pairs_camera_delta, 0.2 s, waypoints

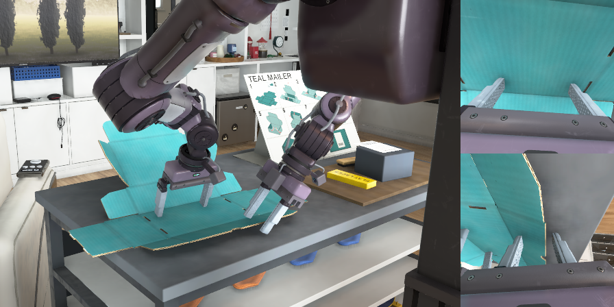R 59 142 1121, -55 82 12, 55 47 -69, 50. L -111 120 1210, -23 82 53, -81 13 -57, 109. Base. Camera 462, 2 -96 -27

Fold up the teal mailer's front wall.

R: position x=-4 y=-15 z=+3 rotation rx=+2.9 ry=-0.5 rz=+1.9 | L: position x=+1 y=+10 z=-1 rotation rx=-1.8 ry=+0.0 rz=+1.2 grip=+1 | base forward=+0 left=+0 turn_left=+0.0
